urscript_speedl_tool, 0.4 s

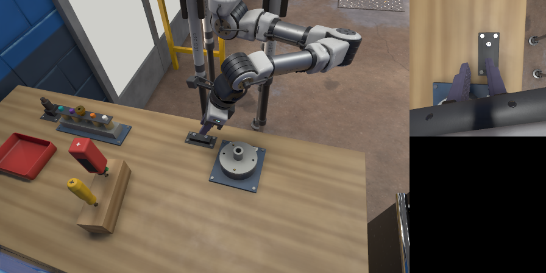R -58 581 463, -44 90 4, 10 0 100, 24. Base. Camera 681, -8 80 59, 100 10 0

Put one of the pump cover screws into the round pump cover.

speedl(in_tool([0.048, 0.050, 0.080, 0.26, 0.45, -0.40]), a=5)
rq_move(200)
set_base([0.000, 0.000, 0.000])
